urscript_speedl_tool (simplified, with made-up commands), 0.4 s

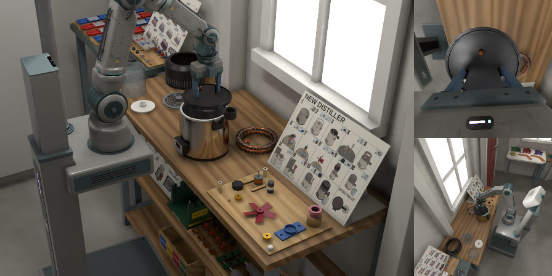R 3 1129 2055, 0 100 0, 86 0 52, 82. Base. Camera 1363, 0 55 84, 100 0 0

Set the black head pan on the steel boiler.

speedl(in_tool([-0.040, -0.049, 0.033, 0.01, -0.02, 0.04]), a=5)
rq_move(97)
set_base([0.000, 0.000, 0.000])
